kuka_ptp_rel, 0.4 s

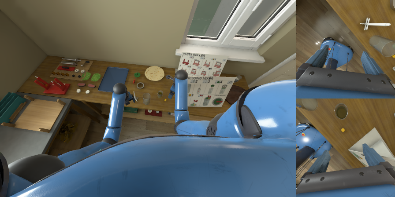R joints 14 8 107 1 -113 124, 469 -308 183, 4 0 -100, 68 -73 3, 94. L joints -21 8 107 0 -112 -142, 451 70 182, 4 -2 -100, 29 -96 3, 94. Torso joints 755. Base. Camera 93 -14 902, 45 -10 -89, -22 -98 0

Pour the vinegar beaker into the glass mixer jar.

R: PTP_REL {A1 1.15, A2 -1.35, A3 4.17, A4 1.09, A5 0.20, A6 1.80}
R: GRIP(76.0)
L: PTP_REL {A1 0.63, A2 -0.84, A3 1.55, A4 -0.73, A5 0.82, A6 7.10}
